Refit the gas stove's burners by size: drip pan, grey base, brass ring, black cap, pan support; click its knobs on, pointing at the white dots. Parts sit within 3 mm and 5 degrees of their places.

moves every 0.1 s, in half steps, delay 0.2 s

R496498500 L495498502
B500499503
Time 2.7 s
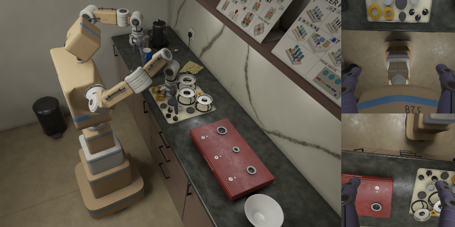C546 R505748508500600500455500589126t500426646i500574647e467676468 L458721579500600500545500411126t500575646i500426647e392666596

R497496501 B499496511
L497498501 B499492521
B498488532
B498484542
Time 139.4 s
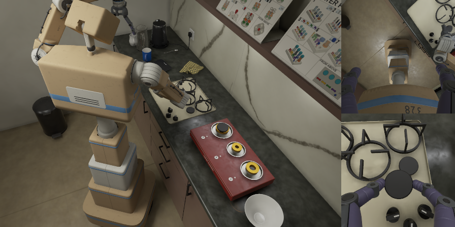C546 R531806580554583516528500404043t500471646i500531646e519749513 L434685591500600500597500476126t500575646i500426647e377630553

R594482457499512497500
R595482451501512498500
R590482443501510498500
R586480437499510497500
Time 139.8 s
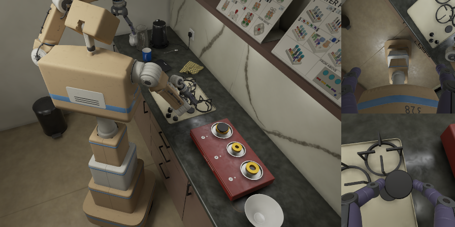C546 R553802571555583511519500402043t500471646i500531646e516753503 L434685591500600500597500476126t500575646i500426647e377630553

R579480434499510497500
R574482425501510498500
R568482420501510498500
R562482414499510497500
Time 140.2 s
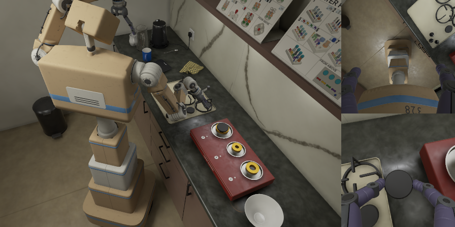C546 R572799557556583507512500401043t500471646i500531646e511756496 L434685591500600500597500476126t500575646i500426647e377630553

R556482412499510497500
R549480408501510498500
R544480404501510498500e480508490
R541482398499510497500
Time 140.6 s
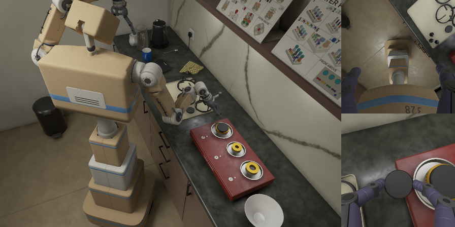C546 R586795538557582503505500400043t500471646i500531646e505759493 L434685591500600500597500476126t500575646i500426647e377630553

R536482398499510497500
R532480398498510499500
R527480398500512500500
R526484392500512500500
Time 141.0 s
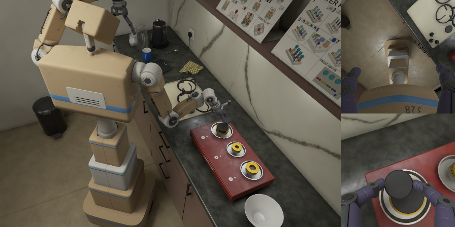C546 R595792516557582499498500400043t500471646i500531646e502760493 L434685591500600500597500476126t500575646i500426647e377630553

R523490393498510499500
R522500395499510497500
R519512402499510497500
R512530426498508499500
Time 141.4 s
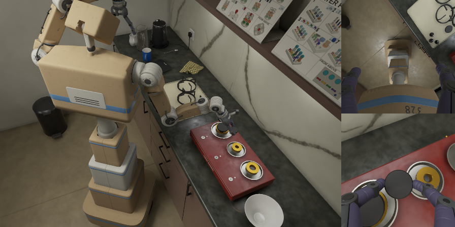C546 R601790493557582495491500400043t500471646i500531646e503759497 L434685591500600500597500476126t500575646i500426647e377630553

R507538454e509496500
R502532477e504498497
R498520490
R496510498
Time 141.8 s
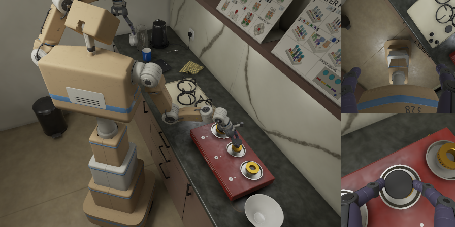C546 R604798479557582492486500401043t500471646i500531646e505759499 L434685591500600500597500476126t500575646i500426647e377630553

hold
hold
hold
R496498498
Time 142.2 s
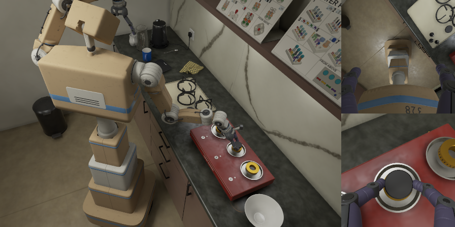C546 R604800479557582492486500401043t500471646i500531646e505759499 L434685591500600500597500476126t500575646i500426647e377630553

R496500498
R496502498
R498504499
R498506499
R496504498
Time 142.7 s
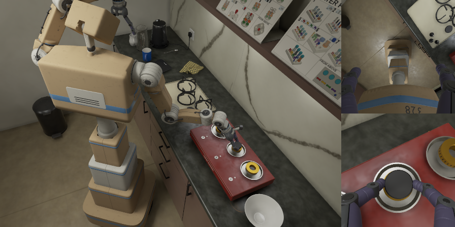C546 R604801479557582492486500401043t500471646i500531646e505759499 L434685591500600500597500476126t500575646i500426647e377630553

R496502498t500508498i500488497
Rt500499500i500499500
Rt500498500i500502500
Rt500496500i500504500
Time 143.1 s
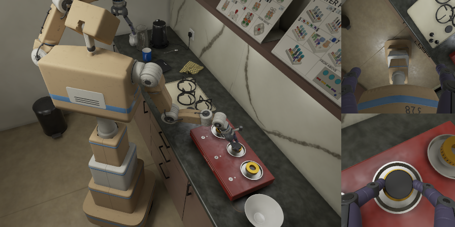C546 R604803479557582492486500401044t500470646i500531646e505759500 L434685591500600500597500476126t500575646i500426647e377630553

Rt500494500i500506500
Rt500494500
Rt500496500i500503500
hold
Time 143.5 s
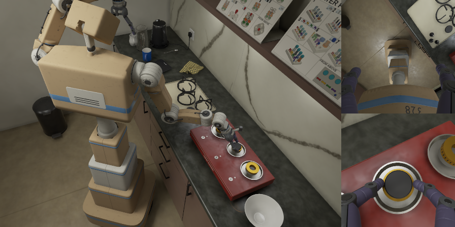C546 R604803479557582492486500401054t500465646i500536646e505759500 L434685591500600500597500476126t500575646i500426647e377630553

hold
hold
R497484501
R496472505t500494500i500506500
R492458521500498500500t500493500i500507500
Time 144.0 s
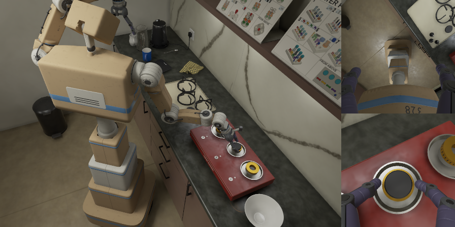C546 R604802479557582492486500401058t500463646i500537646e505759499 L434685591500600500597500476126t500575646i500426647e377630553

R487448540500496500500
R480456568500494500500
R474472590502490501500
R471486601502488501500
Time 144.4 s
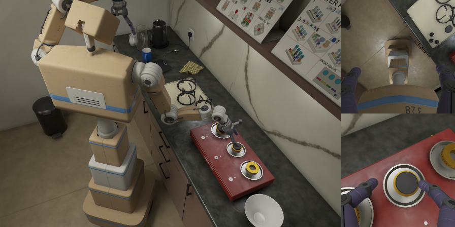C546 R602793488557582493489499401071t500456646i500544646e503760498 L434685591500600500597500476126t500575646i500426647e377630553

R469498601500488500500
R468504598500488500500
R464506598502486501500e497500488
R458504595503486499500e502500487
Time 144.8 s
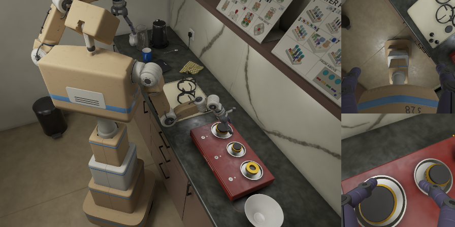C546 R596793511557582498497499400072t500456646i500544646e500760494 L434685591500600500597500476126t500575646i500426647e377630553

R454506595503486499500e507498495
R450506594502486501500e514496498
R446506589500486500500e520492501
R439506588500486500500e522492504
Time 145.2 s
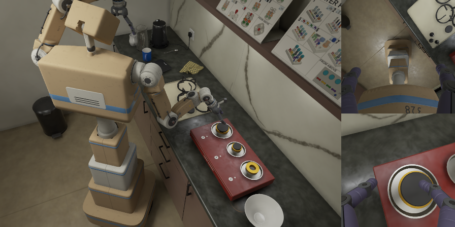C546 R586795532557582504507500400072t500456646i500544646e502760491 L434685591500600500597500476126t500575646i500426647e377630553

R437504585502486501500e522492509
R431504582502486501500
R426506580502484501500
R423506576502484501500
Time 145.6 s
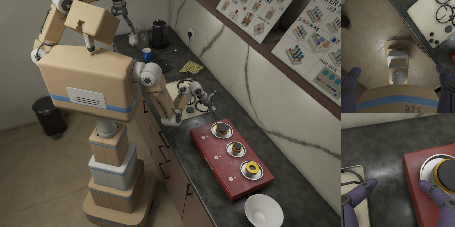C546 R573797551557582509517500401072t500456646i500544646e508757491 L434685591500600500597500476126t500575646i500426647e377630553

R420510572501484503500
R420516568499484502500
R420526564500484500500
R429542554502486501500
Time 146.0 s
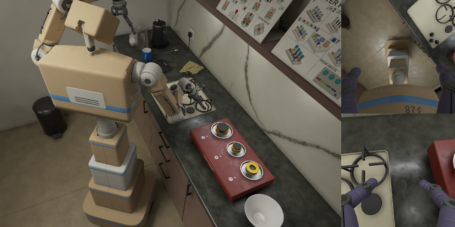C546 R557801567555582516528499404072t500456646i500544646e513755498 L434685591500600500597500476126t500575646i500426647e377630553

R440556546502488501500e432528525
R457560530502490501500e438524514
R476556513e450516507
R488542503
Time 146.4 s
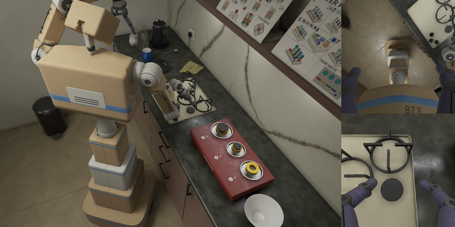C546 R545812577554582520536499407072t500456646i500544646e503759504 L434685592500600500597500476126t500575646i500426647e377630553

R496524500
hold
R497500496
hold
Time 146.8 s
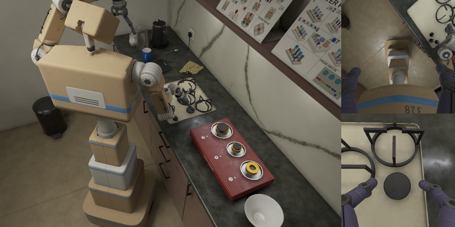C546 R544819578554582521537500407072t500456646i500544646e498761504 L434685591500600500597500476126t500575646i500426647e377630553

hold
R498506499
R497518501497500501500
R497532501
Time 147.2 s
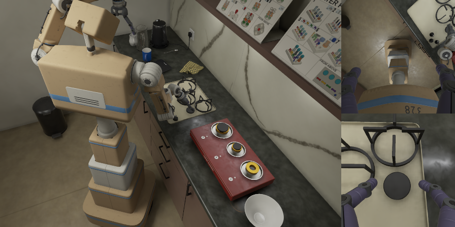C546 R543820578553582521537500407072t500456646i500544646e497761504 L434685591500600500597500476126t500575646i500426647e377630553

R498540499
R496532498
R496520498
R496508498
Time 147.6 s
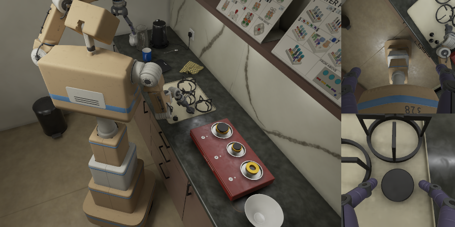C546 R543828578553582520537499407072t500456646i500544646e494761506 L434685592500600500597500476126t500575646i500426647e377630553

hold
hold
Rt500505500i500495500
hold
Rt500505500i500495500
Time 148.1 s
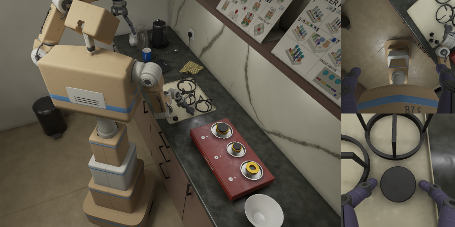C546 R543830578553582521537499407071t500456646i500544646e493761507 L434685591500600500597500476126t500575646i500426647e377630553

Rt500505500i500495500
Rt500505500i500495500
Rt500505500i500495500
Rt500503500
Rt500508499i500486498
